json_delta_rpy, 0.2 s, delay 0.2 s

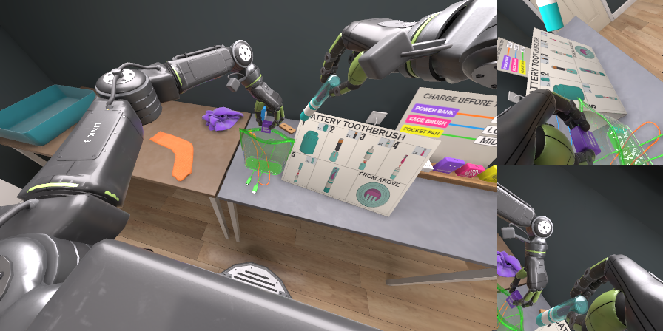R 451 -47 464, 45 19 -87, 75 45 48, 17, tips 14 29 124, 23 60 125, 6 62 125, -10 43 56, -22 42 51. L 577 87 242, 1 1 -100, 2 100 1, 26, tips 14 -25 124, 24 -62 125, 5 -70 126, -10 -43 56, -22 -41 51. Base. Camera 96 21 617, 59 17 -79, 27 -96 0

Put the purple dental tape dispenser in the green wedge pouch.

{"right": {"position": {"x": -0.6, "y": 0.1, "z": 0.2}, "grip": 0.02}, "left": {"position": {"x": -3.5, "y": 3.6, "z": -26.4}, "rotation": {"roll": 5.2, "pitch": -0.1, "yaw": -0.2}, "grip": 0.11}}
